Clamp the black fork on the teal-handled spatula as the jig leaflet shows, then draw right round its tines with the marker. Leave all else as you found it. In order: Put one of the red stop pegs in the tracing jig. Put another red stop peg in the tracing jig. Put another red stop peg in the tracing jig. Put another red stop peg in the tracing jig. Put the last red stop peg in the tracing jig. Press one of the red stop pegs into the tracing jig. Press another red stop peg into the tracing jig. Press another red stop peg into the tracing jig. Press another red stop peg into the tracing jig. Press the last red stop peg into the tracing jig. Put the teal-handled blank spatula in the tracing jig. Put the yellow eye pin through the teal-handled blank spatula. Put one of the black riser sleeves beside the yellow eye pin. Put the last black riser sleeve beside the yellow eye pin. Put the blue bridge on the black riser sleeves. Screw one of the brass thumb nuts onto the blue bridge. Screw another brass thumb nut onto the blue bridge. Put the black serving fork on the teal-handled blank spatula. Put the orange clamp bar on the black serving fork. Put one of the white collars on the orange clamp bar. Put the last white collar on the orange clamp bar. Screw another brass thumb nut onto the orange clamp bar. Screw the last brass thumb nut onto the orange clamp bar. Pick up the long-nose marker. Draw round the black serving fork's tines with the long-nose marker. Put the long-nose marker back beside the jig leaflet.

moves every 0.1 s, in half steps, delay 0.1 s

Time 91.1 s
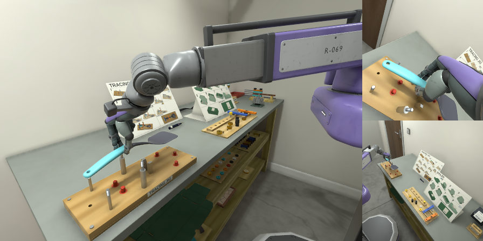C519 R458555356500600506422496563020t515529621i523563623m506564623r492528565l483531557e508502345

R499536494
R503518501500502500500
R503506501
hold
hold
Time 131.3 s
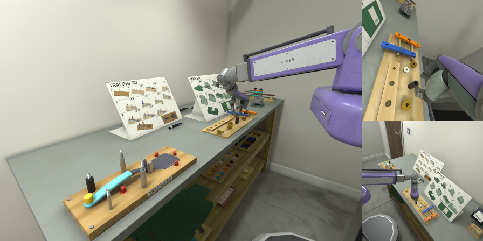C519 R582568489500600500594500534014t515525622i515570623m506536587r491532578l482532570e570512456

R502508499
R501518497
R501526497
R502528499t500502500i500499500
R502524499t500506500i500496500
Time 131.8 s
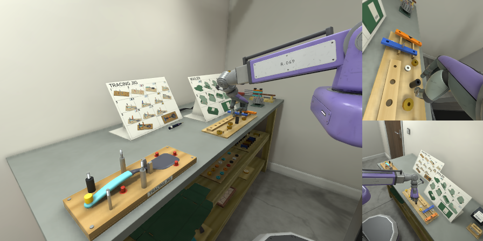C519 R582573489500600500594500534014t515525622i515570623m506536587r491532578l482532570e570515456

R500520500
R500512500t500505500i500496500
Rt500504500i500496499
Rt500504500i501495499
Rt500504500i500498500
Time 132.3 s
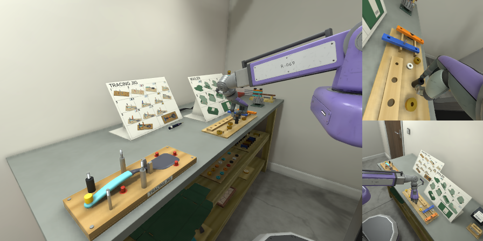C519 R582576489500600500594500534004t515531622i515564622m506536587r491532578l482532570e570519456

Rt501503499i500501500m500500499
Rt501505498i500498500m500498496r500499496l501500497
Rt501504498i501496499l501499496
Rt500505499i501493499m500498496r500499496
R500496500m501498496r500499496l501499496
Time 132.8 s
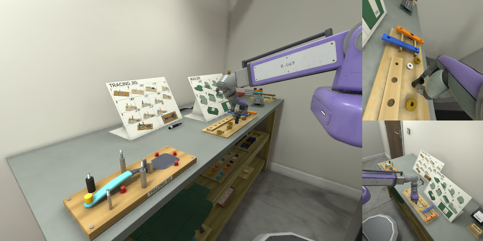C519 R582576489500600500594500534001t515534621i516564622m506535583r491531575l482532567e570519456

R499484498m501498496r500499496l501500496
R497466497t501506498m500499496r500499496l501500497
R489438490r500499496l501500498
R476416480500498500500m500500497r500499496
R450418461500496500500
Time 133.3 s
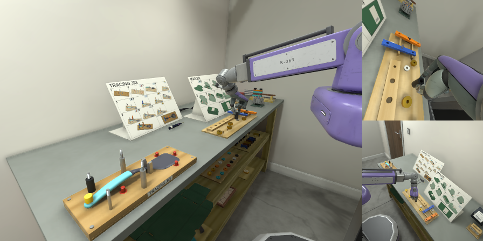C519 R580566487500600500594500534000t514533622i516563622m506533578r492529570l483531562e569512455

R428432442500492500500
R416450428500490500500
R410466420500488500500
R410480415498484501500
R411488413498482501500
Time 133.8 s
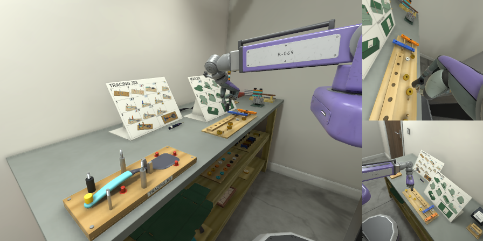C519 R559552470500600501591499542000t515533622i516563622m507533576r492529569l483531561e556499440

R414492409498480501500
R417494406498478501500
R420496402498476501500
R421496400498476501500
R425496400499474503500
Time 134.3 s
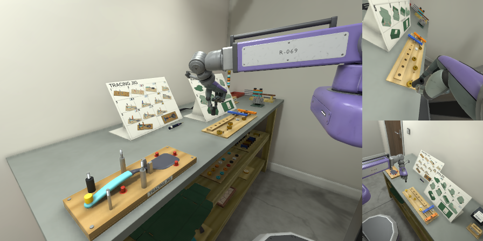C519 R537550445501600501580499559000t515533622i516563622m507533576r492529569l483531561e540497417

R426494397499472503500
R430494396498472501500
R432496395498472501500
R432496395498470501500
R433494392498470501500
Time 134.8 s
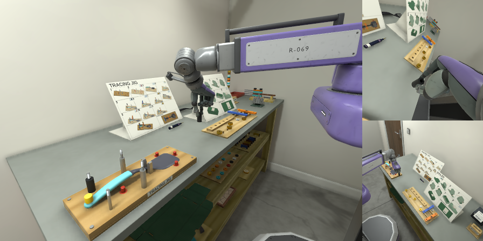C519 R517549418500600501563499578000t515533622i516563622m507533576r492529569l483531561e528497391

R433494394498470501500
R433494392498470501500
R433494392496470502500
R433494394496472502500
R434494396498472501500t502507498m500500499
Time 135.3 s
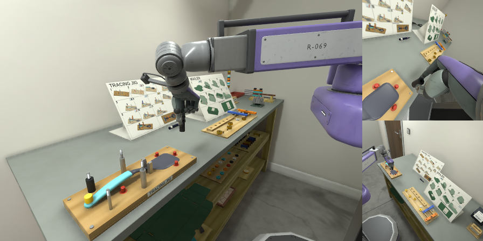C519 R499547389500600501540499592000t515533622i516563622m507533576r492529569l483531561e517495366

R434494396498474501500
R432494395498474501500
R428496396498476501500
R427496399498478501500
R427498399498478501500
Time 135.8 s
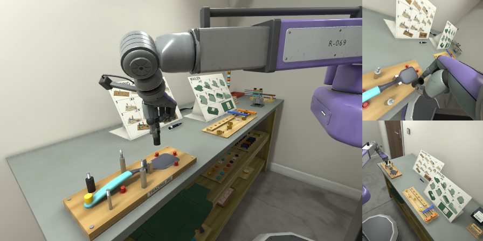C519 R480546361501600501518499598000t515533622i516563622m507533576r492529569l483531561e505494342

R425502400499480503500
R425508404499484503500
R432524416498486501500
R443538431498488501500
R464542459
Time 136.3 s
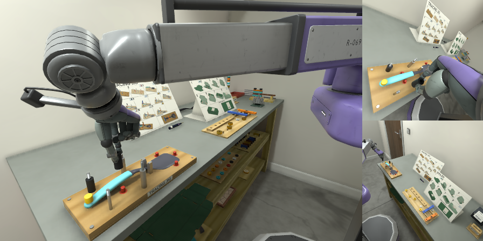C519 R461549337500600501502499600000t515533622i516563622m507533576r492529569l483531561e489496319

R486536484
R499522498498498501500
R501508502
hold
hold
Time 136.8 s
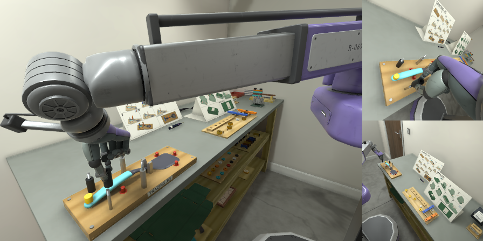C519 R457556333500600500500500600000t515533622i516563622m507533576r492529569l483531561e484503314

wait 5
R503498501
hold
hold
R501502497499500503500
R500508496
R501510497499500503500
R500508500
R501506502
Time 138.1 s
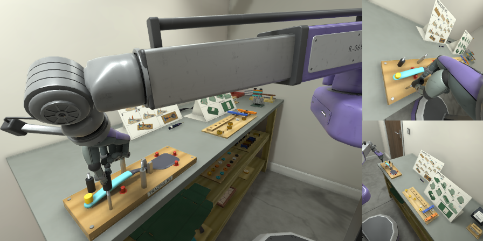C519 R457558332499600499500501600000t515533622i516563622m507533576r492529569l483531561e485505314

R501504502
R503502501
R503502501
hold
hold
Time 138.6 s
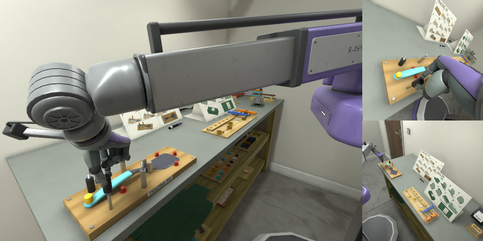C519 R457560332498600499500501600000t515533622i516563622m507533576r492529569l483531561e485506314

hold
R501508502
R503522501
R503530501
R503534501
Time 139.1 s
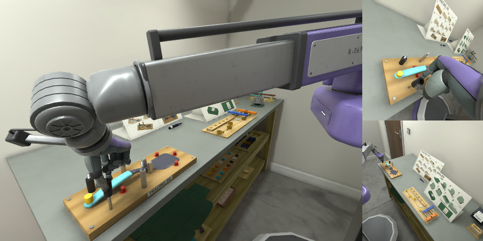C519 R457563332498600499500501600000t515533622i516563622m507533576r492529569l483531561e485508314

R501536502
R501536502
R501526502
R503514501t501505499i500497500
R503508501t500502500i500499500r500500499
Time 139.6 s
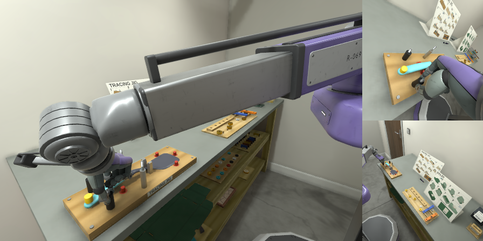C519 R457572332498600499500501600000t515533622i516563622m507533576r492529569l483531561e485516314

Rt500499500i500501500r500500501l500500501
R501500502r499500500l499500500
Ri500501500r500500499l500500499
Rt500499500i500501500r500500499l501500500
Rt500497500i499503501l501500500
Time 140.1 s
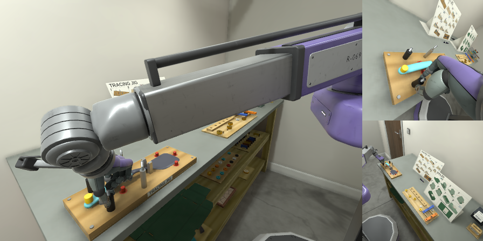C519 R457573332498600499500501600003t515531622i516564623m507533576r492529569l482531561e485517314

Rt500495499i499504500
Rm500501502r500500502l500500502
Rt500498500m500502507r500501503l500500504
R502492499m500502508l500500505
R502486499m499502507r500501503l500500505
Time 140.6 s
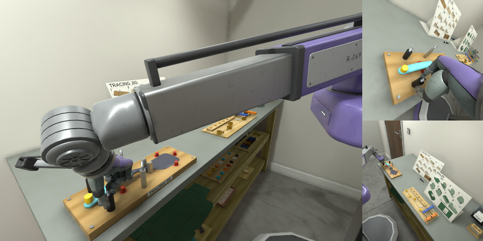C519 R457573332498600499500501600010t515527622i515568623m507534580r492530572l482531563e485517314

R503482501m499502505r500501503l500500504
R501482502r499501503l500501502
R501486502r499501503l500501502
Rl500501502
Rr500500502l500501502
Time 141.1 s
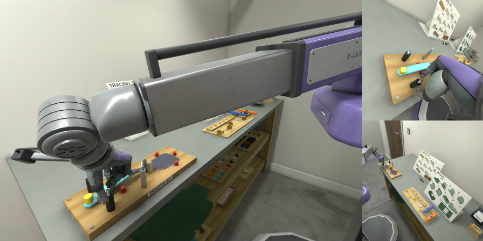C519 R457569332498600499500501600011t515527622i515568623m506536586r491531577l482531568e485514314

Rl500501502
Rl500501502
Rt500499500i500502500m500500501
Rt500490502i500512500m499506511
Rt500477502i503522499m499528530
Rt500470500i506528497m499550534
Rt500473498i505524496m501558523
Ri506514497m501539508
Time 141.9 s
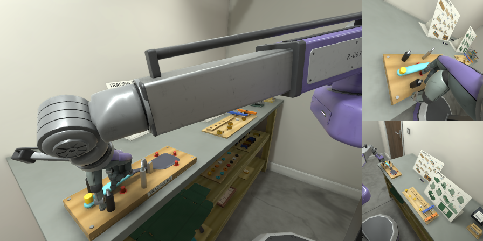C519 R457569332498600499500501600054t515507624i518589622m505561615r491531578l482532570e485514314

Ri504506498m501523500
hold
Rt500501500i501500500m501501500
R508490508t500504500i500497501m500493500
R516476517t500508500i500493502m500490500
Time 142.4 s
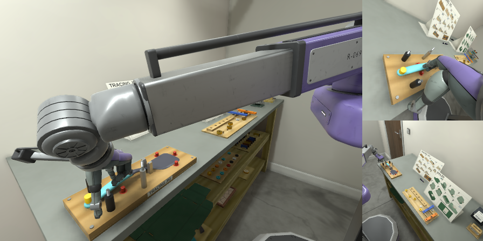C519 R457569332498600499500501600093t515491622i524603619m506604623r491531578l482532570e485514314

R529454535t500510500i500491503m500489500
R541434554t500511500i500491502m500489500
R551426571t500511500i500491502m500489500
R554424583t500511500i500491501m500489500
R554430592t500509500i500490501m500489500
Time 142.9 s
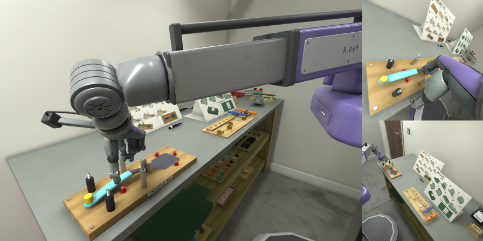C519 R465556343498600499500501600070t515505622i524591622m506587623r491531579l482532570e494503324

R552440597t500507500i500489500m500489500
R549452605t500505500i500489500m500495500
R547464611t500506500i500491500m500495500
R543476617t500506500i500496500
R540488620t500507500i500496500
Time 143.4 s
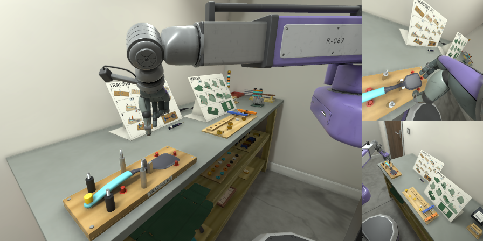C519 R479542370498600499500501600044t515516622i524575623m506574623r491531579l482532570e508491348

R536500622t500500499i500496499m500497499r500500498l501500500
R536508620t500497500i500498500m500499500r500500499l501500501
R536512620t500499500
R536516622t500504500
R537520619t500506499i500498499m500498499r500500499l500500499
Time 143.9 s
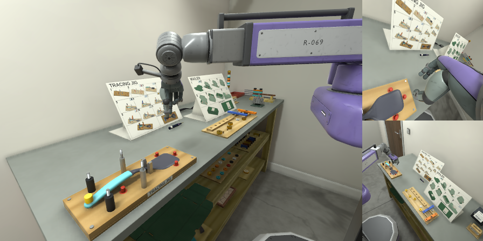C519 R489542402498600498500502600038t515519622i524571623m506571623r491531578l482532570e518491374

R540522620t500502500i500500499m500501500l500501500
R543518617t500501500i500499500m500499500
R549516616i500501501m500501501
R553514614
R557512615i500501500m500501500
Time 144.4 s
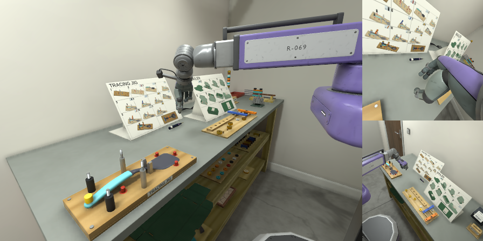C519 R500547433498600498500502600033t515523622i524571623m506571623r491531578l482533570e529495399

R564506610502502499500
R568502605502504499500
R573496601502510499500
R580490596502516499500
R584482592502522499500
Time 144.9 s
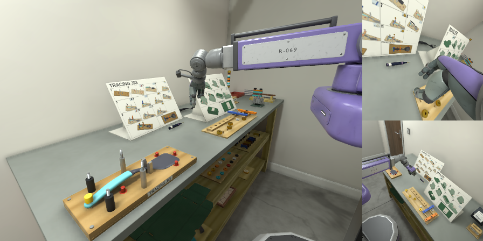C519 R517548462499600498503502600034t515523622i524571623m506572623r491531578l482533570e542496422

R587478588502524499500
R591476587502526499500
R592476580502526499500
R595474576502526499500
R599474574502526499500
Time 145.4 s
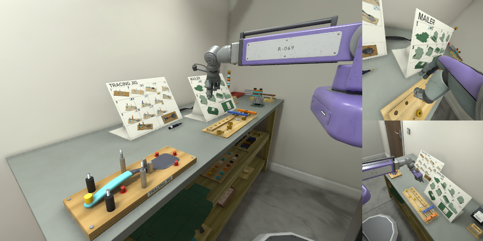C519 R541543485499600499524501597034t515523622i524572623m506572623r491531578l482533570e557491440

R602478573501526497500
R603482570501524497500
R604490568501524497500
R606500567501524497500
R604518563502522499500
